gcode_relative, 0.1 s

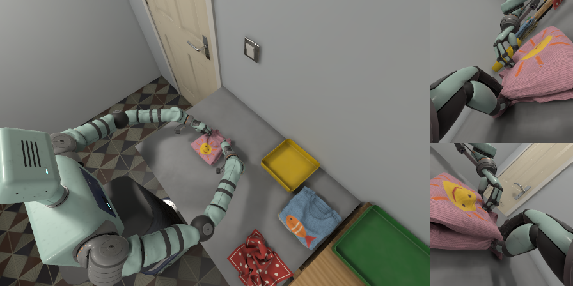R 636 -43 25, 20 42 -88, 37 80 47, 2, tips 14 33 104, 19 47 105, 4 48 105. L 624 80 17, 25 -40 -88, -45 76 -47, 0, tips 12 -34 102, 16 -46 105, 4 -46 104. Base. Camera 371 -455 983, 22 43 -88, 77 -63 -11

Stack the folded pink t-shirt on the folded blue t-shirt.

T1 G91 G1 X0.0 Y0.0 Z0.0 A0.0 B0.0 C0.0 S0.0
T2 G91 G1 X3.2 Y-5.1 Z3.3
T2 M100 (thumb) -0.2 2.6 1.6
T2 M100 (index) 0.3 -1.3 0.6
T2 M100 (middle) -0.9 -1.2 0.4
